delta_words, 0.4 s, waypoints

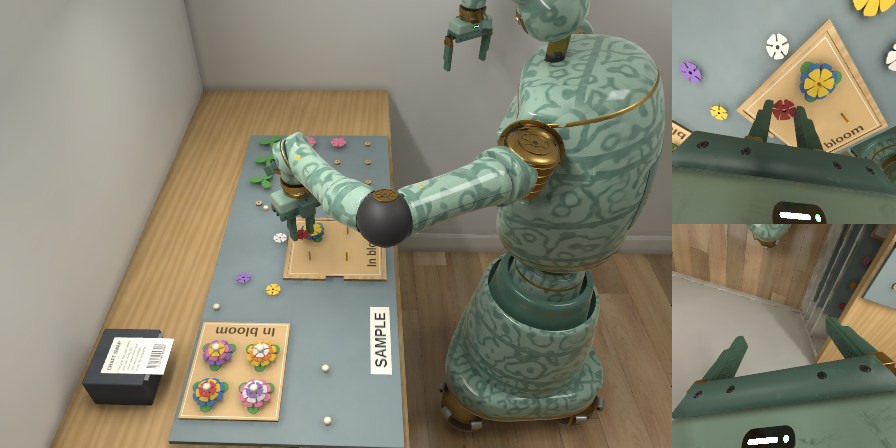R 342 710 1410, 1 100 1, -89 1 -46, 110. L -98 844 877, 0 100 -1, 84 1 54, 31. Base. Camera 924, -2 68 73, 100 2 0

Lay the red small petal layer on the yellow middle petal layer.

R right 0 L right 18 down 12 away 51 tipaway 1 ccw 1 close 3
